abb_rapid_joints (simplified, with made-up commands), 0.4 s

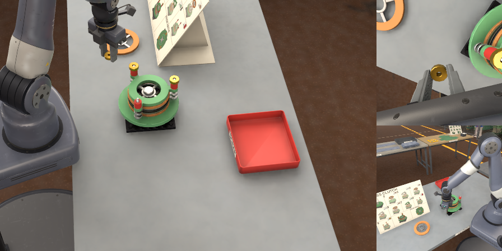R joints -33 30 110 -1 41 7, 357 188 930, 1 -1 -100, 45 -89 1, 28. Torso joints 541. Base. Camera -95 -1137 2277, 31 56 -77, 90 -44 5
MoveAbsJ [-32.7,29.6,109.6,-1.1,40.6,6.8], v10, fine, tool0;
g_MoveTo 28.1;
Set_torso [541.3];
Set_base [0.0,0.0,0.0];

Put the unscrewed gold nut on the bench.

MoveAbsJ [-34.5,42.1,109.0,-0.2,28.5,43.0], v200, fine, tool0;
g_MoveTo 0.0;
Set_base [-0.2,0.1,0.0];
